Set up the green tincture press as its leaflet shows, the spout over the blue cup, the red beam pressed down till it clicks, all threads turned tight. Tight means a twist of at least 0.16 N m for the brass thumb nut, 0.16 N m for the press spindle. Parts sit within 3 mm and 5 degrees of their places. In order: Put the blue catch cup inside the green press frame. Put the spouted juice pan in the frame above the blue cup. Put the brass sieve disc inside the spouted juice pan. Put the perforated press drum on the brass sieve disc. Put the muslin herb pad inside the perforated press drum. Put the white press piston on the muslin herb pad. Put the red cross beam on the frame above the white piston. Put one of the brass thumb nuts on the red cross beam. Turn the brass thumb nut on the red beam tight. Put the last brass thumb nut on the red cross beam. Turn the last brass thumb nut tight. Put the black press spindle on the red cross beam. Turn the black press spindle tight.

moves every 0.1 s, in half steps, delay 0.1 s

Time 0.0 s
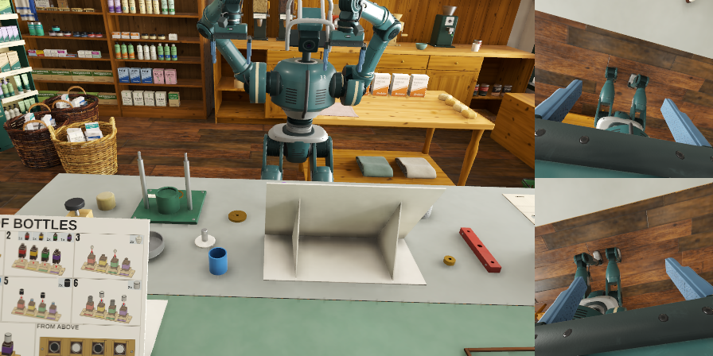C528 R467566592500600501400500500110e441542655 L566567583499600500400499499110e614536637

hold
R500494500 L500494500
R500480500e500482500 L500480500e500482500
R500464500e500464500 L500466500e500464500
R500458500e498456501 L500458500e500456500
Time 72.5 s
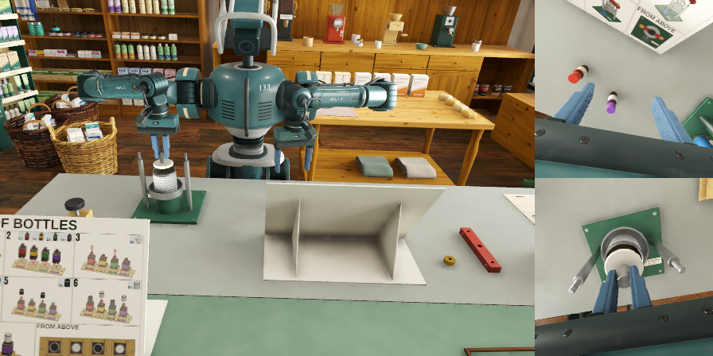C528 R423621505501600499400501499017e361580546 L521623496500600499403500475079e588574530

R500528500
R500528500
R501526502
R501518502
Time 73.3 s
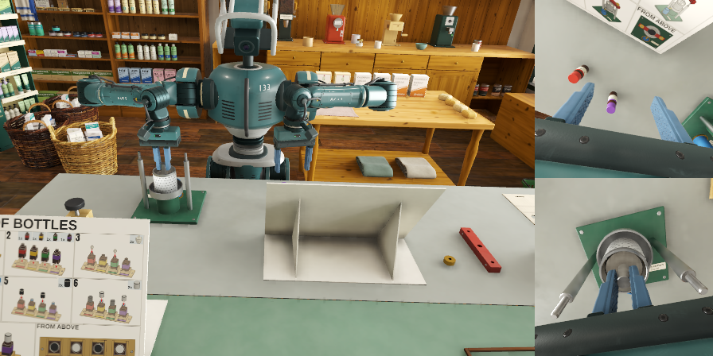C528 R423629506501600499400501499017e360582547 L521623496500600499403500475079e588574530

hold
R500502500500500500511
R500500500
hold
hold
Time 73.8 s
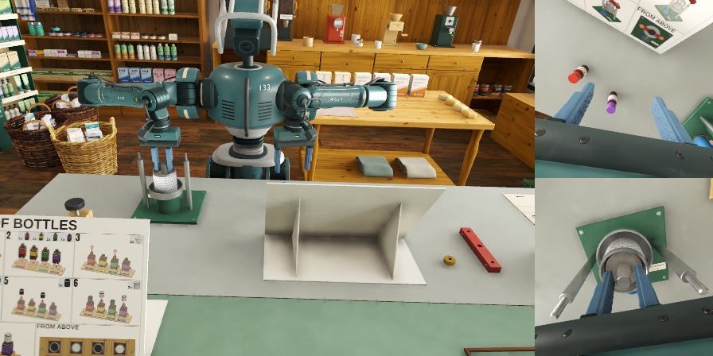C528 R423629506501600500400501499028e360583546 L521623496500600500403500475079e588574530

hold
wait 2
R500484500 L490504494500502500477
R500466500 L477510485500506500500
R501446502e504474500 L456518471500510500500
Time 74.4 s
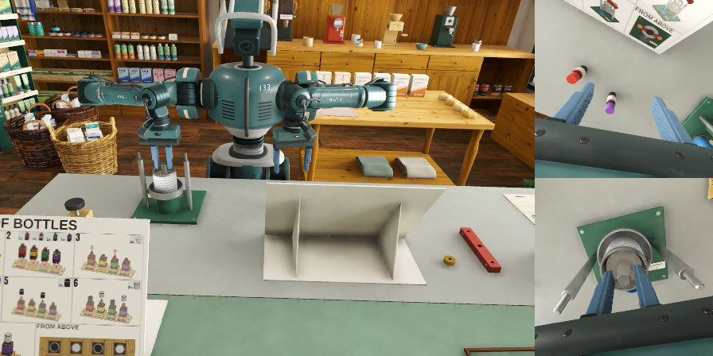C528 R423626506501600499400501499028e360581546 L519624494500600499403500477079e585574528

R500434509 L438524457500514500500
R503446528 L427530449500516500500
R506468548 L424530447500518500500
R507484572 L426530450500518500500
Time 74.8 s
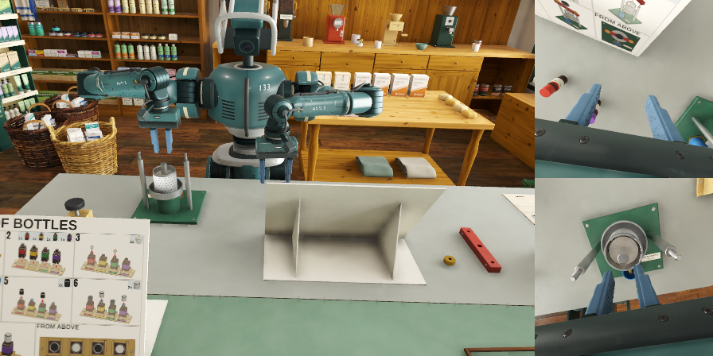C528 R424615511501600499400501499028e360577548 L505630484500600501401500488056e571577519

R510492587 L432528454498516501500
R508498574 L449520465498512501500
R506500548503500501500 L466512477500508500500
R503502523 L485506488
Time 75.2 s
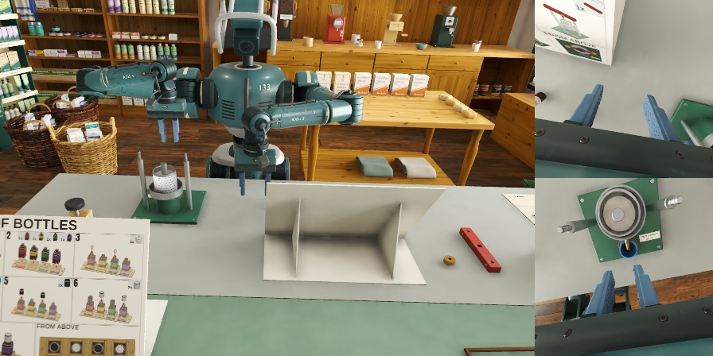C528 R426614526500600499400500499028e357577553 L493634477500600501400500497056e558580514

hold
R501500502 L502500499498500501500
hold
L500500500
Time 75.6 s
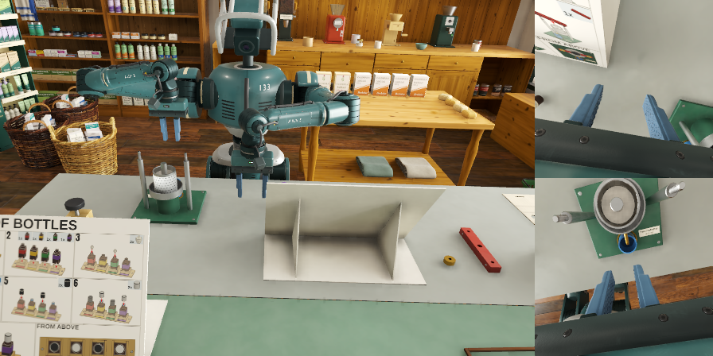C528 R426614527500600500400500499028e357577553 L493634476500600500400500498056e557580514

hold
B500503500
B500505500
B500507500
B500509500
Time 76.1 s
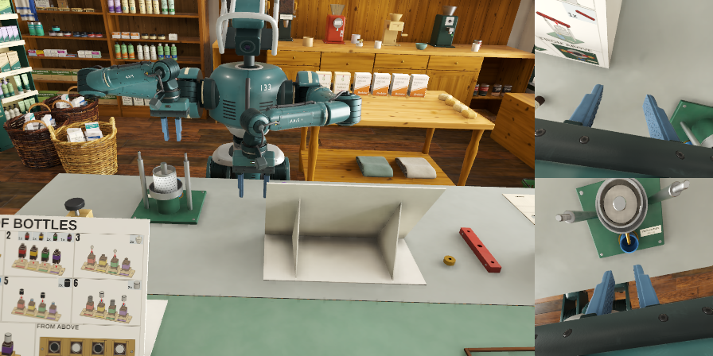C528 R428614527500600500400500499028e359577553 L495634476500600500400500498056e559580514

B500512500
B500514500
B500515500
B500517500
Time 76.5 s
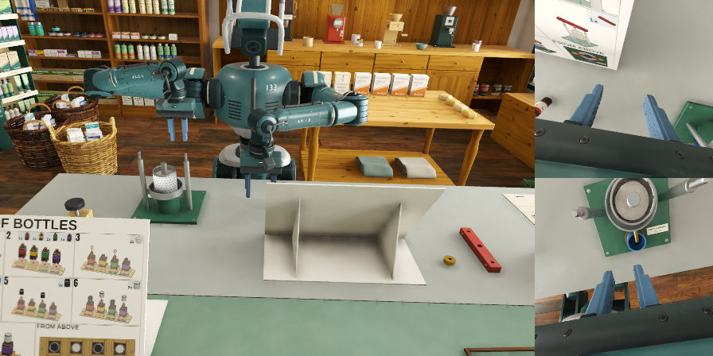C528 R433614527500600500400500499028e365577553 L500634476500600500400500498056e565580514

B500519500
B500521500
B500522500
B500524499
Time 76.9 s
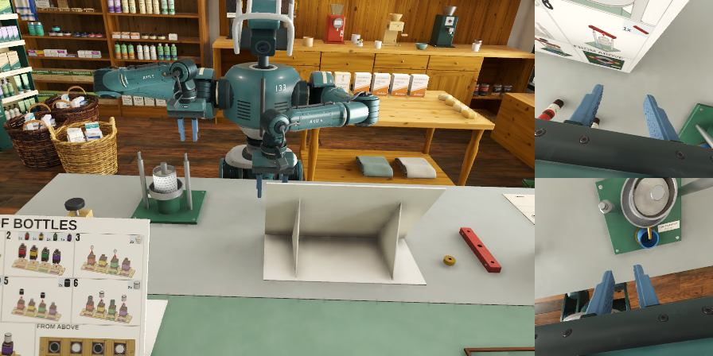C528 R442614527500600500400500499028e374577553 L509634476500600500400500498056e574580514

B500526499
B499528500
B499529500
B500531500
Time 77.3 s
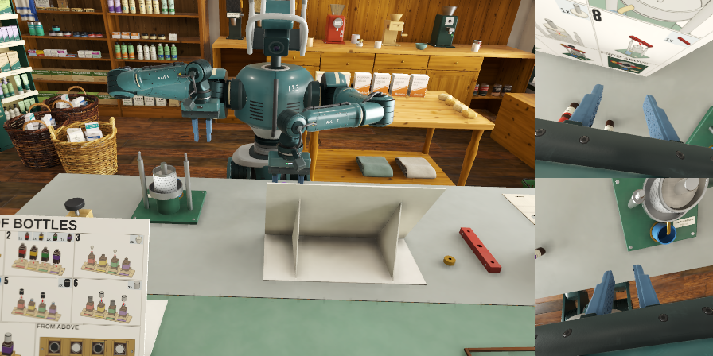C528 R454614528500600500400500499028e385577554 L521634477500600500400500498056e585580514

B500532500
B500533500
B500534500
B500536500
